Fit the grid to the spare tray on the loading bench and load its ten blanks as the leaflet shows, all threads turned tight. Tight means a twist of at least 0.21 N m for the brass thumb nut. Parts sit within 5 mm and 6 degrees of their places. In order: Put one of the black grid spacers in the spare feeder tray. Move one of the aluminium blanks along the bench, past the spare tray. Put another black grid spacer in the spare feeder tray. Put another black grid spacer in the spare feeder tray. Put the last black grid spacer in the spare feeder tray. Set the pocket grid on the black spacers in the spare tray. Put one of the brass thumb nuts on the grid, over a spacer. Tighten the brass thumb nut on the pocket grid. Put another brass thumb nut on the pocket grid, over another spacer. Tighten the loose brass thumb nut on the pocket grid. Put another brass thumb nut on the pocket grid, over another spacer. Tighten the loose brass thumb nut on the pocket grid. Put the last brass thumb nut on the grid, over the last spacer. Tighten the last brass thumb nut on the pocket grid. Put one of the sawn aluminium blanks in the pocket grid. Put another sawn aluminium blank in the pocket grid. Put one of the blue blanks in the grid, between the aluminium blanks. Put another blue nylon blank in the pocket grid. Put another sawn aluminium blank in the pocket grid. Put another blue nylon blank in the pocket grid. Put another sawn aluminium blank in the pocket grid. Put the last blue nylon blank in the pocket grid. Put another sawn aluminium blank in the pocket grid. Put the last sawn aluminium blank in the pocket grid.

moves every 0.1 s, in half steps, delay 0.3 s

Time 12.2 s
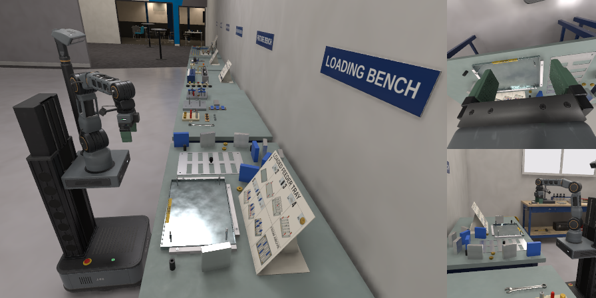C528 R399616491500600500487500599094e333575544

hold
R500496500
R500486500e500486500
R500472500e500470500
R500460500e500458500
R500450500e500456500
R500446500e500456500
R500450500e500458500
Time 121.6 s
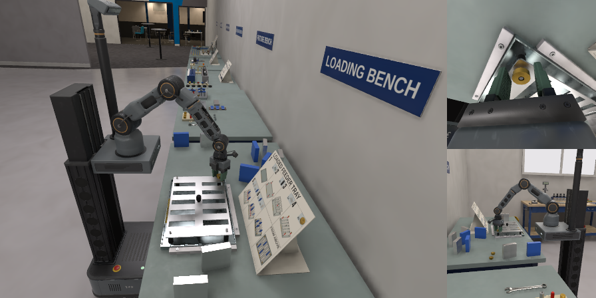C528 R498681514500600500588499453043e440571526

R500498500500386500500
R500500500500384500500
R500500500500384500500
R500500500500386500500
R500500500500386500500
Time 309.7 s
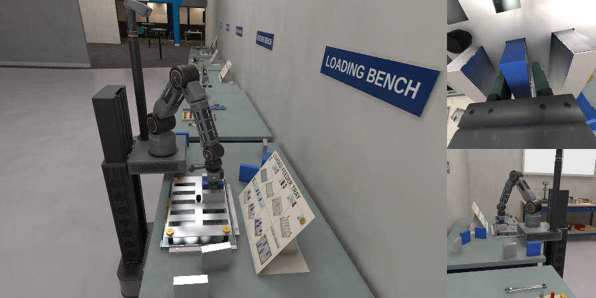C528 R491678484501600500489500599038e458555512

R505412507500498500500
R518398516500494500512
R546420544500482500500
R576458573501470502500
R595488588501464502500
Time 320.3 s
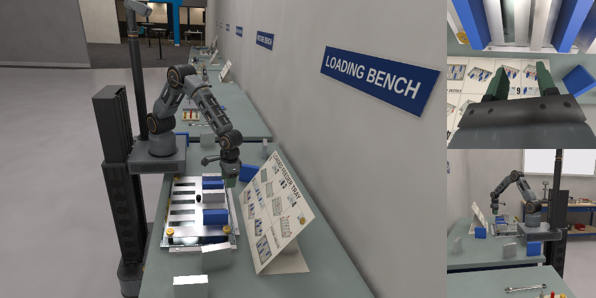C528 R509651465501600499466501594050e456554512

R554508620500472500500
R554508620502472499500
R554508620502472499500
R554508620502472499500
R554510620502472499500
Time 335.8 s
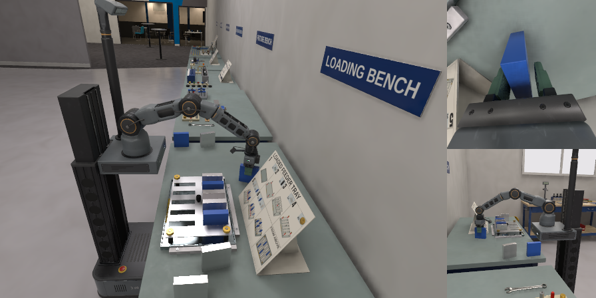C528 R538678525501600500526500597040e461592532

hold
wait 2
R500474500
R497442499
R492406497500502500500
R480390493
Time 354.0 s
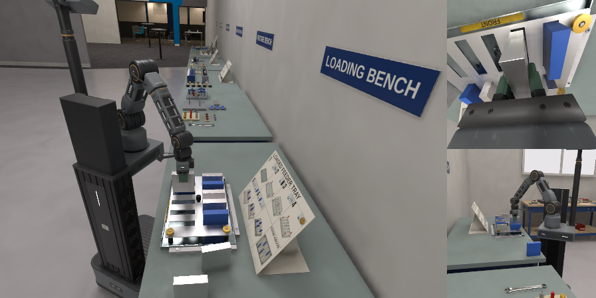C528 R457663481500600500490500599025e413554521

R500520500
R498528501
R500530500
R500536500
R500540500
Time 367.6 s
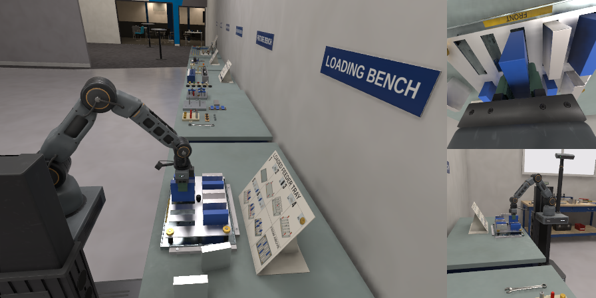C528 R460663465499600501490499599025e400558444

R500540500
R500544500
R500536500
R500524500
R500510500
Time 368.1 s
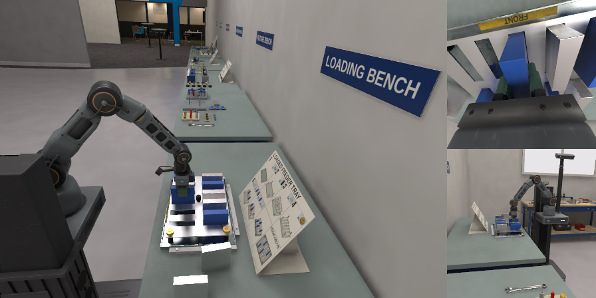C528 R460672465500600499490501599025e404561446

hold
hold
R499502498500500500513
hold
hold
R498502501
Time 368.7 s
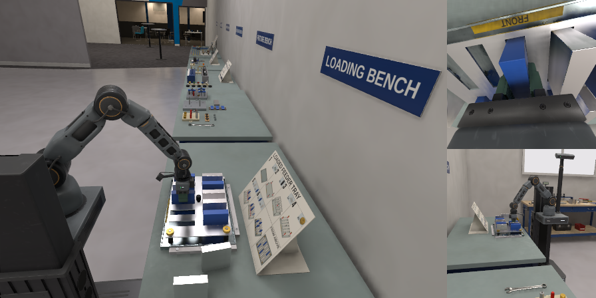C528 R460678465500600499490501599025e407564447

hold
hold
R500486500
R500460500
R500428500
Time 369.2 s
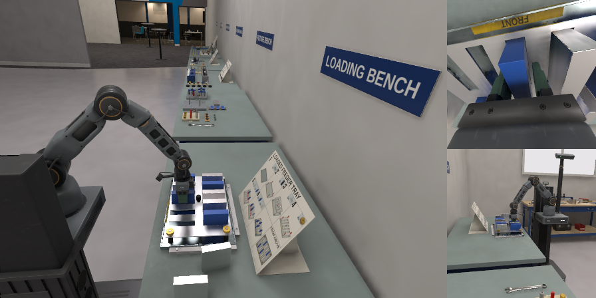C528 R460678465500600500490500599038e407565447

R502400499
R511396480500500500512
R529412449501498502500
R544448419501496502500
R557484398500494500500
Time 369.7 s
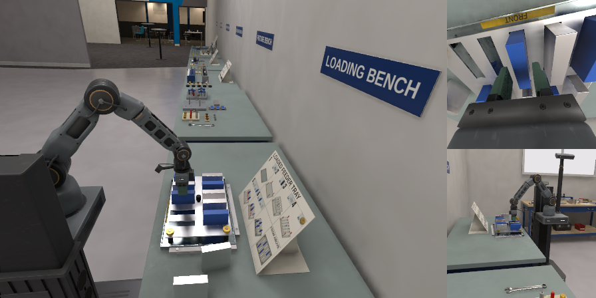C528 R460664465500600500489500599038e400558445

R561510390500494500500
R562518390500494500500
R562518390500494500500
R562518388499494498500
R562518388499494498500
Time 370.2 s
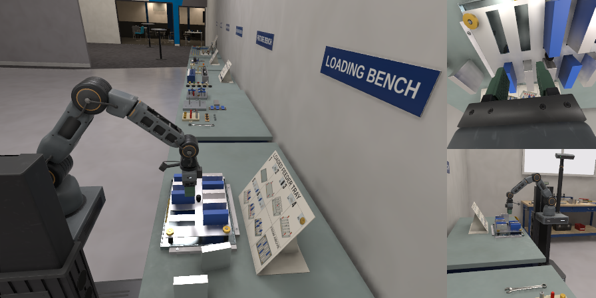C528 R471652444500600500486500599050e401557434

R562520388497494499500
R561520392497494499500
R560520395500494500500
R548524413500496500500
R530532447499498498500
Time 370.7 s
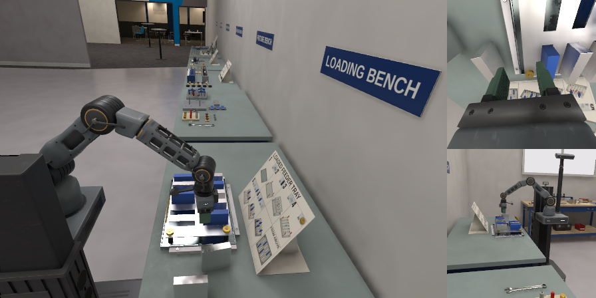C528 R487657414500600500480500598050e413568422

R514528477499498498500
R505514491
R503504497
hold
hold
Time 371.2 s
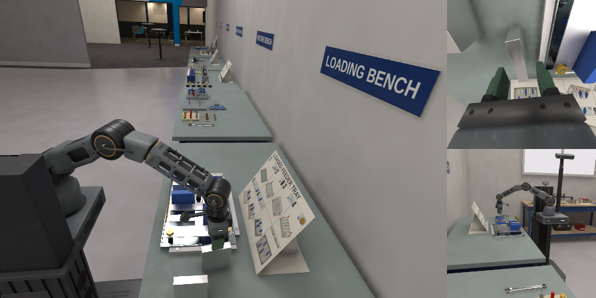C528 R498663395500600500477500597050e421581413

R502516499500498500500
R504536498500496500500
R502552499
R500556500500498500460
R500548500499500498460
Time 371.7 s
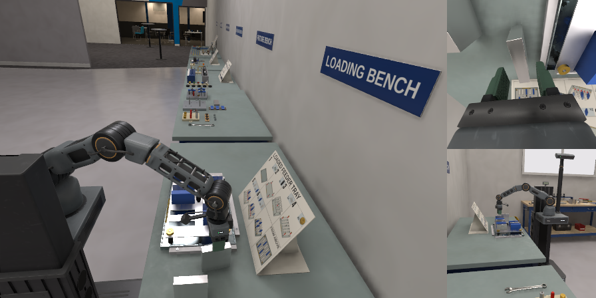C528 R498664395500600500476500597050e422583413

R500538500499500498460
R500522500500500500460
R500506500500500500463
hold
hold
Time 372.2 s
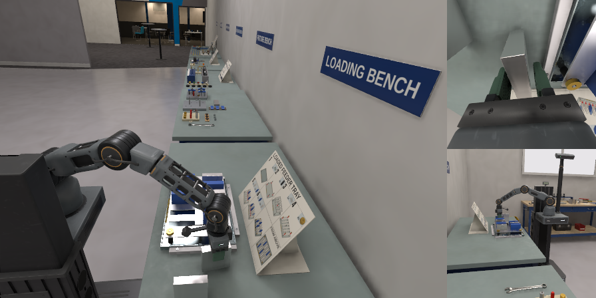C528 R498677395501600500475500597037e425589412

hold
hold
R493474503
R482450510
R453432528499502498500
R418432547500504500500
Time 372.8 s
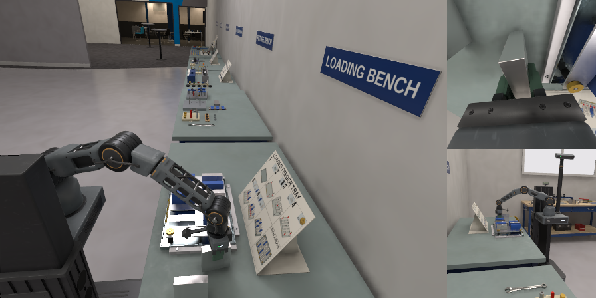C528 R498678395500600500475500597025e425590412

R399436559500504500500
R394440563500504500500
R392446564501506502500
R395448570501506502500
R404450581501506502500
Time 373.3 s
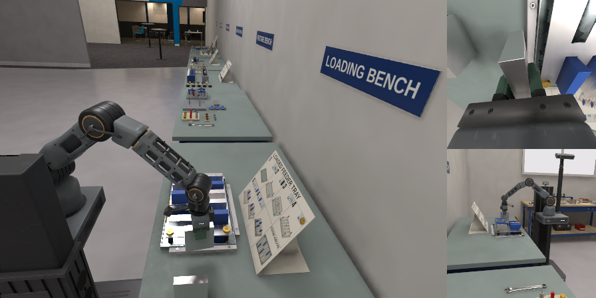C528 R481663405501600500477500597025e413569417

R420454594501508502500
R456466607501510502500
R494482617500510500500
R524514609500508500500
R532546593500508500500
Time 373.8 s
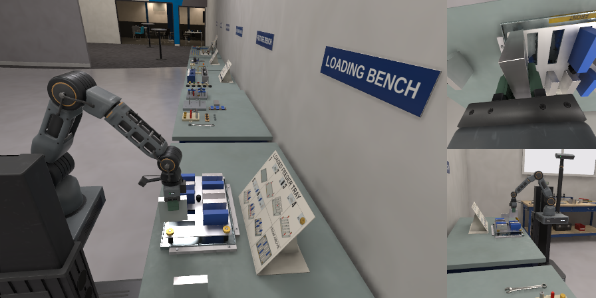C528 R456652427501600500484500599025e391550426

R523558555
R512552523
R503528503
hold
R500496500
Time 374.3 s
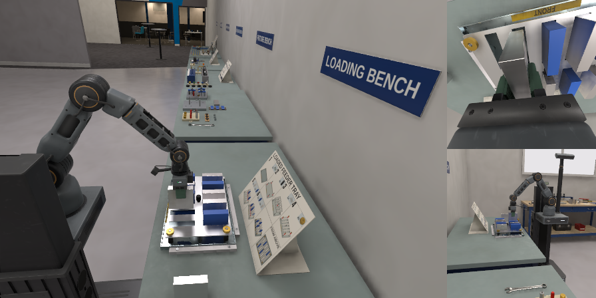C528 R461660449500600500490500599025e397554436

hold
R500498500
R503508501
R503520501
R503528501
R500530500
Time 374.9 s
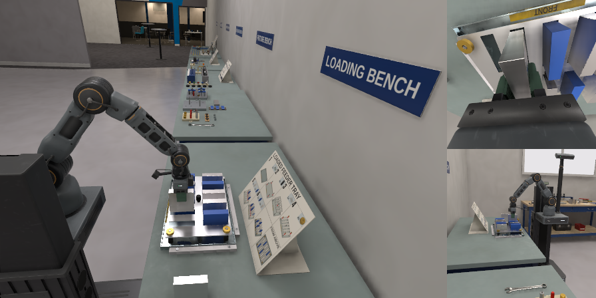C528 R462664449501600500490500599025e401556437

R497536499
R497542499
R500536500
R500522500
hold
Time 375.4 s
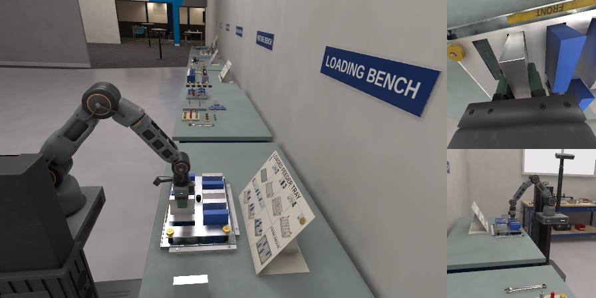C528 R462673449501600500490500599025e405560438

R498498501
hold
R500498500500498500500
hold
hold
R500502500500500500513
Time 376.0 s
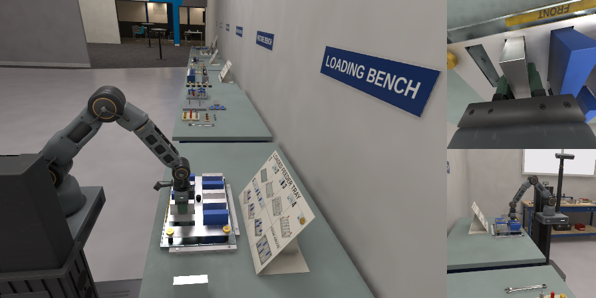C528 R462678449501600500490500599025e408563439

hold
hold
hold
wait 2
R500496500
R500476500
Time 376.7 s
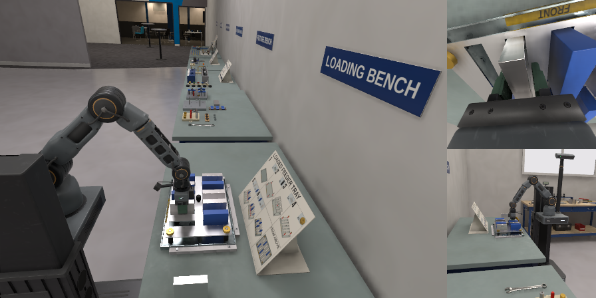C528 R462678449501600500489500599038e408563439

R500450500
R498420501
R500400496501500502512
R507402469
R514420440
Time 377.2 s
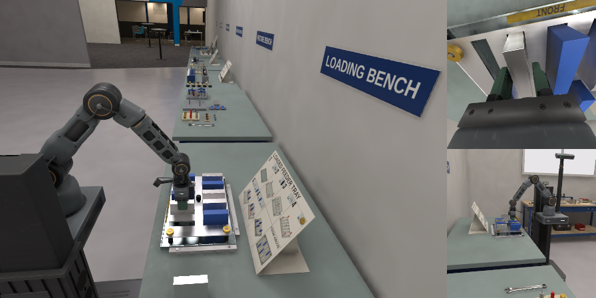C528 R462671449501600500489500599038e405561438

R522456411500502500500
R526490392
R527512383
R528516380
R527516383
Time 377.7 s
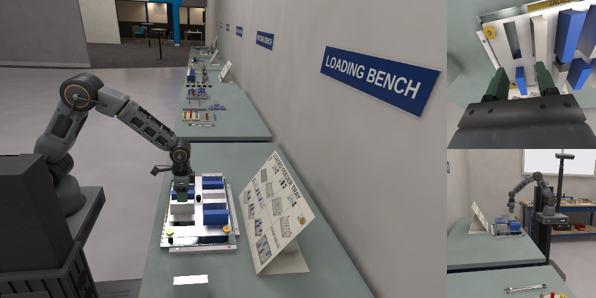C528 R465651435501600501490499599050e396552432

R527516383
R527516383
R526516381
R528516380
R527516383
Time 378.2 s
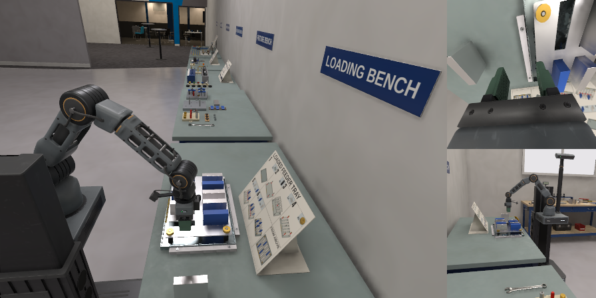C528 R472655403500600501490499599050e402558419

R527516387497502499500
R523518399
R518526428
R510530461
R505520485
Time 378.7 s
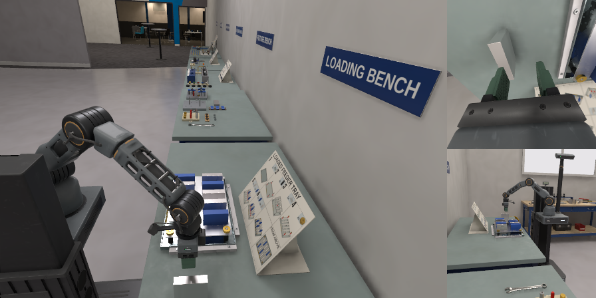C528 R478659372500600500490500600050e409568404

hold
hold
hold
R501518502
R501536502
R501550502
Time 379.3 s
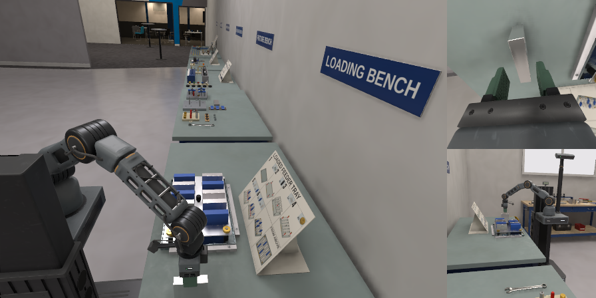C528 R480663365500600500491500600050e413575399

R501554502500500500460
R500550500500500500460
R500538500500500500460
R500520500
R500506500
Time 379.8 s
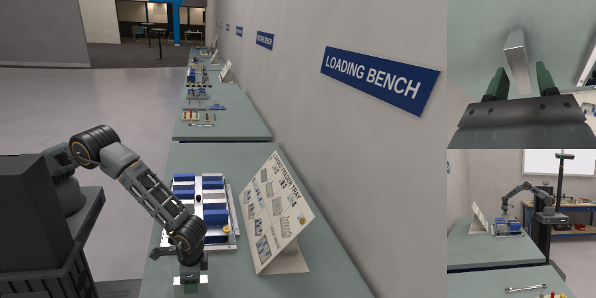C528 R480673365500600500491500600050e415580398

R500500500500500500460
R498500501500500500467
hold
hold
hold
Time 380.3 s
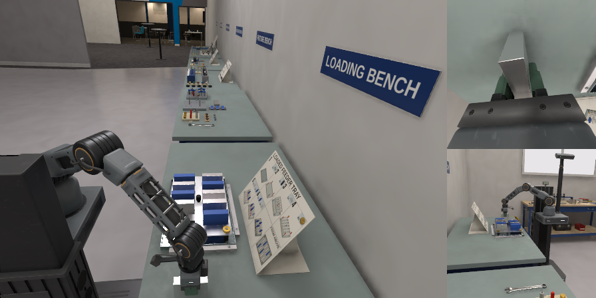C528 R481678365500600500491500600025e417583397

hold
R500478504
R496458512
R490442543
R478442578
R472446600
R470454605
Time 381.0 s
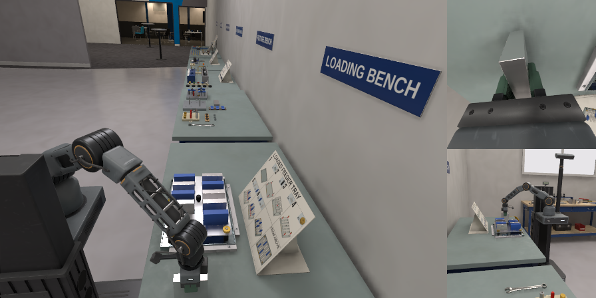C528 R480675366500600500491500600025e415580398

R471458607
R472460609
R470462610
R468464611
R470468610
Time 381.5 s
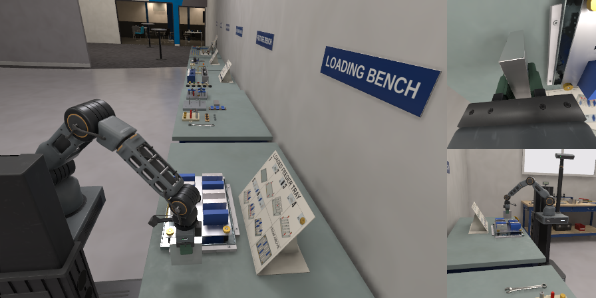C528 R474663391500600500491500600025e408564411

R470476610
R471496603
R476516588500498500500
R486532556
R494536522
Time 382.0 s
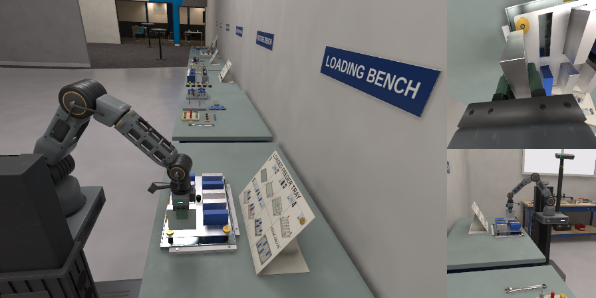C528 R466655420500600500491500600025e399554425

R499524503
hold
hold
hold
hold
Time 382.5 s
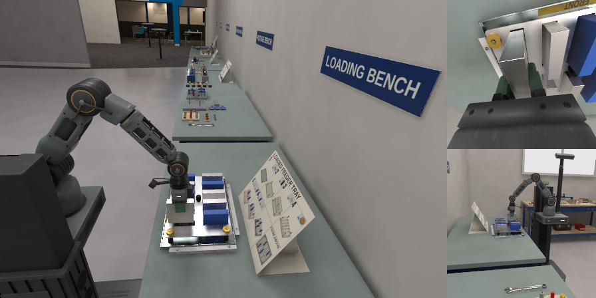C528 R463663433500600500490500599025e400556430

R500508500
R503520501502500499500
R502528499
R500528500
R498536501
R498542501
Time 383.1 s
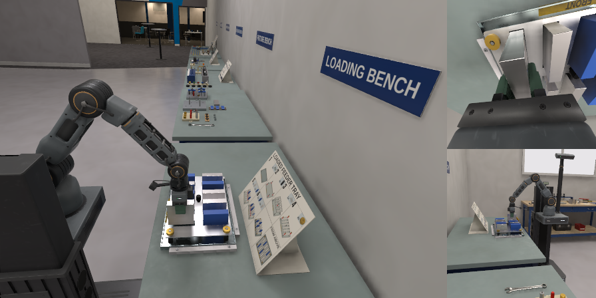C528 R463665433501600500490500599025e402557430

R500534500
R500522500
hold
R500500500
hold
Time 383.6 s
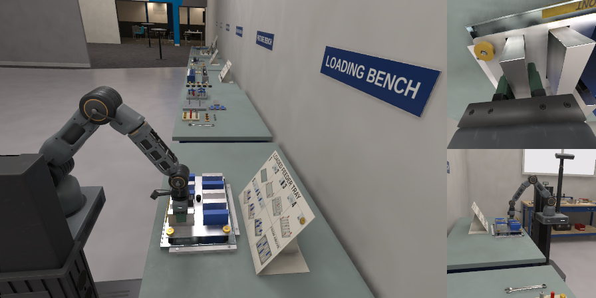C528 R463676433501600500490500599025e408562430

hold
R500502500499500498513
hold
hold
hold
hold
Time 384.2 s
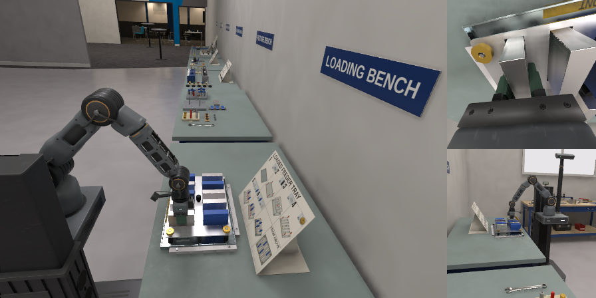C528 R463677433501600500490500599025e409563431

hold
R498488501
R500466500
R497440499
R495416498
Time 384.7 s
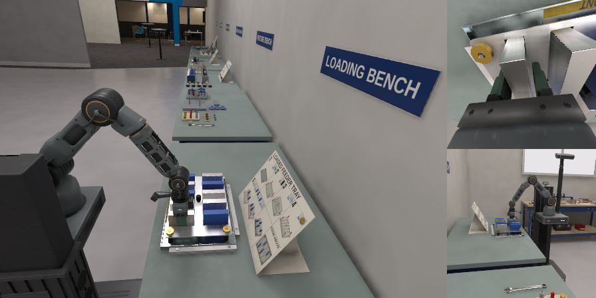C528 R463677433501600500490500599038e409563431

R487402499
R474396500501500502500
R458398498501500502522
R442404496
R429418497
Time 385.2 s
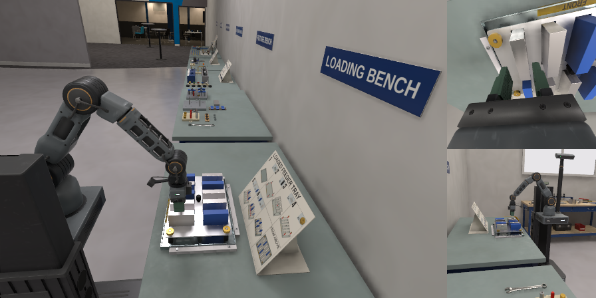C528 R460655433502600500490500599038e394551430

R422432495499500503500
R428450498
R443468498
R465484499
R487494499
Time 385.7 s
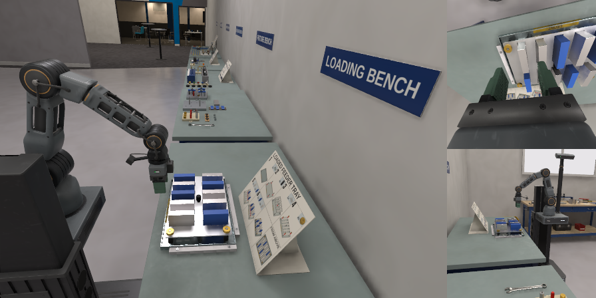C528 R444635432501600500490500599059e374543429

hold
hold
hold
hold
hold
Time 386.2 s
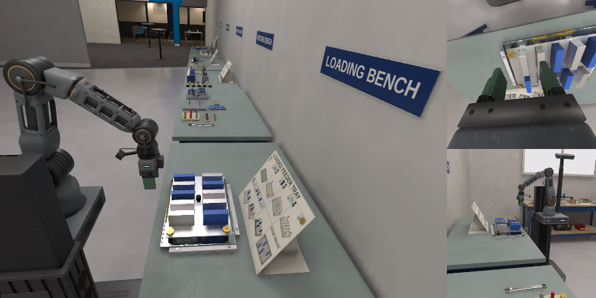C528 R438632432500600500490500599060e364541428

hold
hold
hold
hold
hold
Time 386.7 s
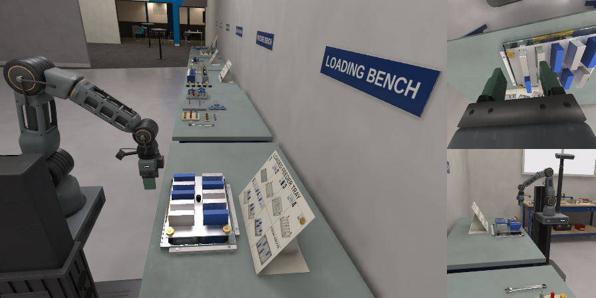C528 R438632432500600500490500599060e364541428

hold
hold
hold
hold
hold
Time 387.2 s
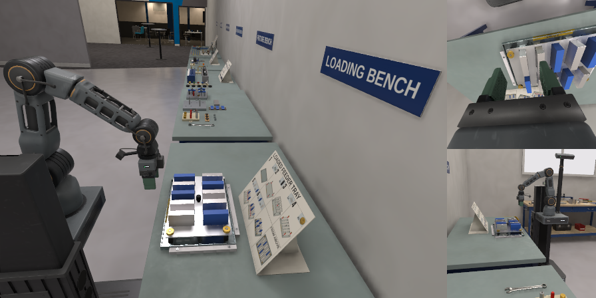C528 R438632432500600500490500599060e364541428

done
